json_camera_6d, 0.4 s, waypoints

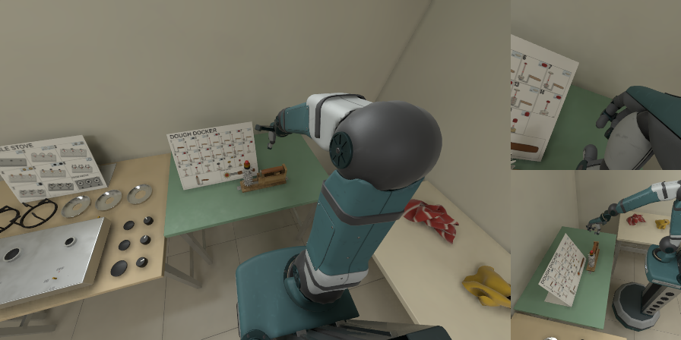R 62 -118 756, -20 60 77, 14 -76 63, 16, tips 17 25 106, 18 69 107, 6 44 74. Base. Head -10 50. Camera 778, 0 -64 -77
{"arm": {"position": [0.062, -0.118, 0.756], "rotation": [-0.968, -0.240, -0.068, 0.144, -0.760, 0.634], "gripper": 0.016, "thumb": [0.017, 0.025, 0.106], "index": [0.018, 0.069, 0.107], "middle": [0.006, 0.044, 0.074]}, "base": [0.000, 0.000, 0.000], "head": [-0.174, 0.874]}

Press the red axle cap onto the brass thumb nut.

{"done": true}
